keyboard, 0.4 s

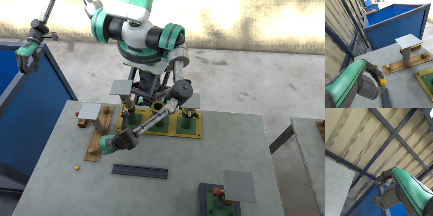R -656 686 726, -15 88 -45, -27 -47 -84, 31, tips 15 23 125, 24 70 125, 6 69 126, -10 40 66, -22 39 59. L -235 828 400, 0 95 31, 100 -1 4, 15, tips 15 -29 124, 24 -59 126, 6 -59 125, -10 -43 56, -22 -42 51. Base. Camera 1074, -1 81 58, 100 1 0

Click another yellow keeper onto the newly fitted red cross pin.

L> x14 B -6 16 0.1
